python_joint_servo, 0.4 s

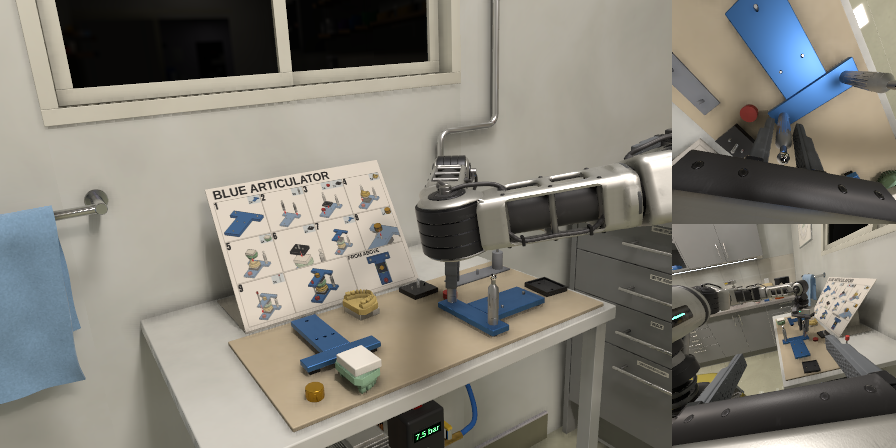R joints 22 26 8 124 -69 89 -37, 342 -116 270, 0 99 -15, 100 1 6, 110. L joints 70 64 -71 104 -98 93 -94, 429 321 75, 1 0 -100, -74 67 0, 27. Torso joints 441. Base. Camera -372 860 474, 90 -34 -28, -38 -92 -8
right.servo_j([0.378, 0.446, 0.140, 2.169, -1.204, 1.556, -0.647])
right.gripper.move(0.110)
left.servo_j([1.228, 1.126, -1.243, 1.819, -1.716, 1.619, -1.639])
left.gripper.move(0.027)
torso.move(0.441)
base.move(0.000, 0.000, 0.000)

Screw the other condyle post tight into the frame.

right.servo_j([0.376, 0.445, 0.140, 2.169, -1.205, 1.556, -0.649])
left.servo_j([1.225, 1.121, -1.241, 1.811, -1.715, 1.620, -0.671])
